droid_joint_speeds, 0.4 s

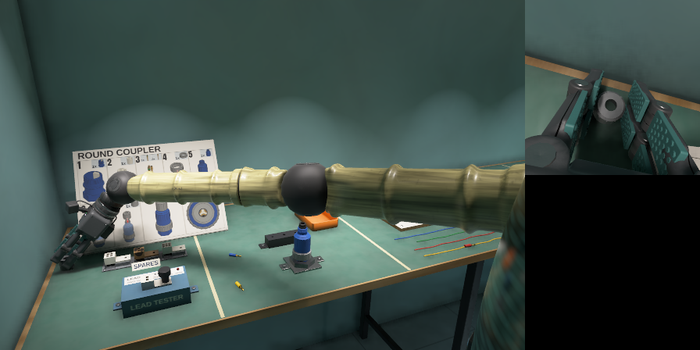R joints 80 -3 98 32 108 50 -46, 1053 243 40, 27 66 -70, 93 -37 0, 32. Torso joints 586. Camera 127 358 496, 72 -62 -31, -65 -76 -2

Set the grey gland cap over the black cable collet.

[0.18, 0.36, -0.20, 0.70, -0.19, -0.08, 0.68, 1.00, 0.000]
